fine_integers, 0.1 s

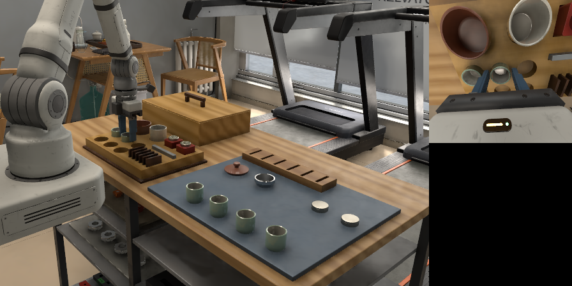R 426 208 55, 0 0 -100, -3 -100 0, 50. Base. Camera -321 -987 554, 64 68 -35, 73 -68 2
42582,20760,5461,-31406,515,58,5004,0,0,0

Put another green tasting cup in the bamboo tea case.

42508,20703,7841,-31392,515,30,5004,-2,0,0
